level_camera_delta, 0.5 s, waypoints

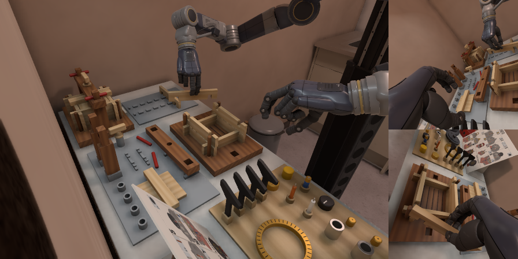R -3 395 770, -2 100 6, 16 7 -99, 7, tips 14 36 124, 23 57 125, 6 58 125, -11 43 56, -22 42 51. L 183 294 431, -43 88 20, 80 47 -37, 46, tips 15 -16 124, 24 -78 125, 6 -78 125, -10 -40 66, -22 -39 60. Base. Camera 549, 0 59 81, 100 0 0

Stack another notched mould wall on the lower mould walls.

R538502452498457499493t503520492i498490496m499490495r501500500l501499501 L500500500500500500501t500500500i500500500m500500500r500500499l500500500 B500500500
